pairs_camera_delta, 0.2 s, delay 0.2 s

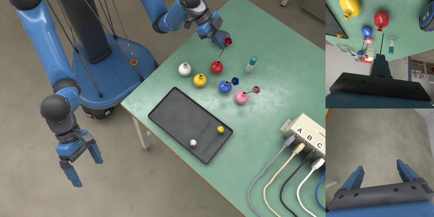R -228 190 863, 29 86 42, -43 51 -75, 94. L 231 -246 1097, 61 65 45, 59 -76 28, 1. Camera 1099, -1 -36 -93

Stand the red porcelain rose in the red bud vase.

R: position x=+0 y=+0 z=+0 | L: position x=-3 y=+14 z=+5 rotation rx=-1.8 ry=+1.6 rz=-1.1 grip=-1
